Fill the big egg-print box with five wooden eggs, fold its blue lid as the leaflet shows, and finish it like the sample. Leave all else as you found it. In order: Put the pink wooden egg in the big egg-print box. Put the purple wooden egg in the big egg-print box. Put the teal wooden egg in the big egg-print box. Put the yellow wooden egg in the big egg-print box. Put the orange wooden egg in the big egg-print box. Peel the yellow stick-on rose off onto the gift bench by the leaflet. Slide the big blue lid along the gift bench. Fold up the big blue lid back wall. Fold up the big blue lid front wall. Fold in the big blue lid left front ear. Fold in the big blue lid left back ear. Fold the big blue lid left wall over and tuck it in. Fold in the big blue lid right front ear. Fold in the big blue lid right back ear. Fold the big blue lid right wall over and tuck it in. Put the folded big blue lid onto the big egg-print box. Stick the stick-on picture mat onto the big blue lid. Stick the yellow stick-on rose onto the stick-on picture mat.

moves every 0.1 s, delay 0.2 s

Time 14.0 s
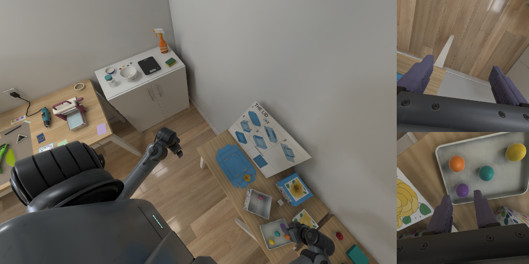C567 R622721202500600500403500475037e544649168 L466692304500600500429500570094e415645229

R500521499
R500512499
R500503500
hold
R500500500500500500482
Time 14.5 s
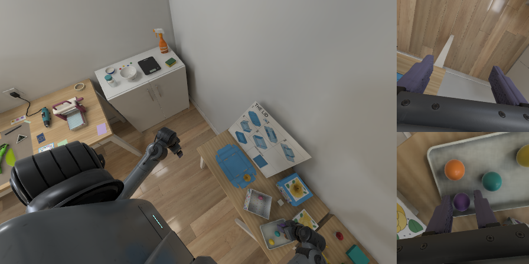C567 R622731201500600500403500475037e547648165 L466692304500600500429500570094e415645229

hold
hold
hold
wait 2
R500498500
R500487500500500500490
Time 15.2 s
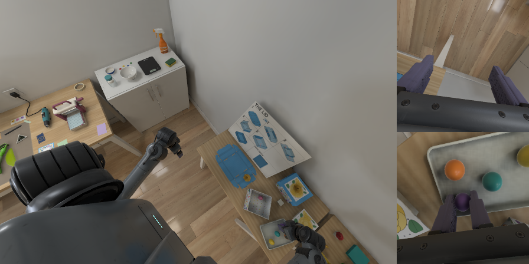C567 R622731201500600500403500475026e547648165 L466692304500600500429500570094e415645229

R500474501
R498462502500501500500
R495457506500503500500
R484466516500508501500
R473480528500514501500
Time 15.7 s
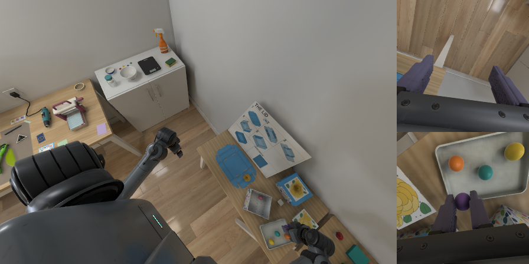C567 R622718202501600500403501476025e543649168 L466692304500600500429500570094e415645229

R465492534500517501500
R464498536500518500500
R465501537500518500500
R464501537500518500500
R464500537500518500500
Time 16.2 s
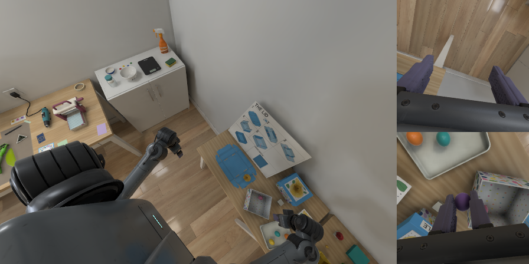C566 R607708217500600500400500505025e531650174 L467690303500600500429500571094e417643228

R466501535500517501500
R473504527501513501500
R481507519501509500500
R491505509500505500500
R498502503
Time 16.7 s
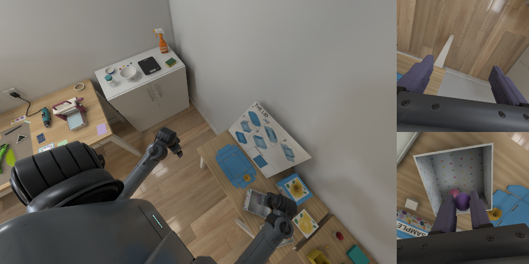C566 R590710235500600500406500534025e526651172 L467690303500600500429500571094e417643228

hold
hold
R500510500
R500522500
R500532500
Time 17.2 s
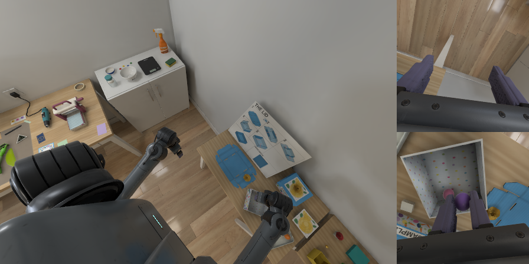C567 R587714238500600500407500536025e526652173 L466692304500600500429500570094e415645229

R501537500
R501531500
R500521499500500500510
R500511500500500500509
R500503500
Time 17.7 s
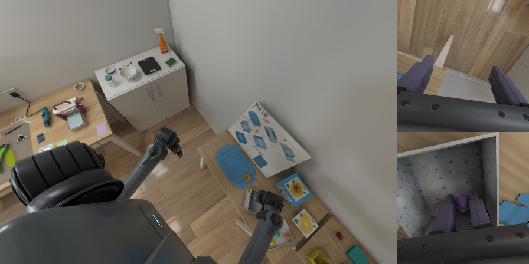C567 R587730237500600499407500536025e531651171 L466692304500600500429500570094e415645229

hold
hold
hold
R500498500
R500488500
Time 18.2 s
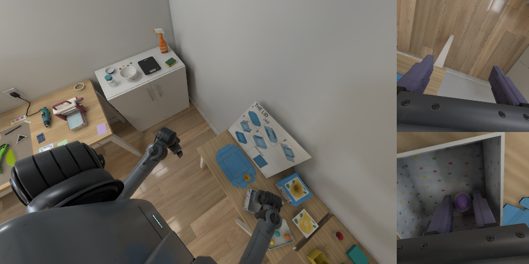C567 R587731237500600500407500536034e532651171 L466692304500600500429500570094e415645229

R500476500
R500465500
R502459496500499500500
R509467483500493500500
R518480469500488500500
